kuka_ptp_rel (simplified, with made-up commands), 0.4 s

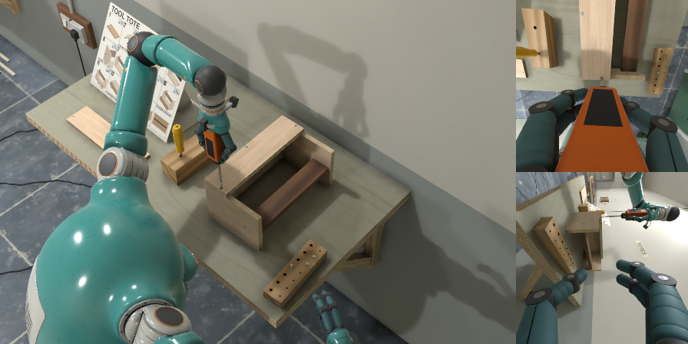R joints 84 88 -90 98 18 68 53, 449 -195 156, -3 100 2, -1 -2 100, 41, tips 0 -30 145, 12 28 147, -12 28 147. L joints 150 90 -83 125 -47 102 11, 315 220 318, -1 0 -100, 50 -87 0, 35, tips 0 26 145, 12 -26 146, -12 -26 146. Torso joints 416. Base. Camera 105 -963 1605, 17 63 -76, 96 -29 -3

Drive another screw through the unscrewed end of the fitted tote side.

R: GRIP(40.8)
L: PTP_REL {A1 -0.26, A2 0.07, A3 -0.05, A4 0.28, A5 -0.22, A6 -0.28, A7 0.01}
L: GRIP(19.9)
